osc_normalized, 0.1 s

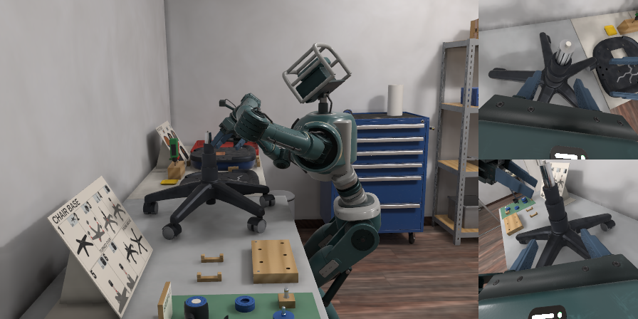R 435 -60 1006, 25 89 -37, 96 -27 1, 84. L 429 111 1055, 66 -21 -72, -31 -95 0, 64. Base. Camera 13 1789 1326, 19 -96 -20, -98 -19 -3

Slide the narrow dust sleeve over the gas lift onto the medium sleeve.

[0.000, 0.000, 0.000, 0.000, 0.000, 0.000, -0.53, -0.083, 0.072, 0.052, 0.000, 0.000, 0.000, -0.16, 0.000, 0.000, 0.000]
